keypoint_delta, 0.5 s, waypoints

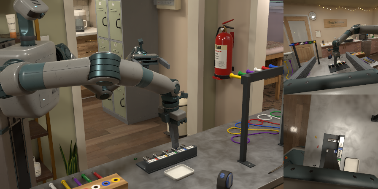R 119 661 1397, 10 99 7, 56 0 -83, 0. L 49 399 1716, 31 7 -95, -95 -5 -31, 128. Camera 718, -1 30 95, 100 3 0

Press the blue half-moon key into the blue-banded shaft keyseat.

R500514500499499500499499499 L500500500
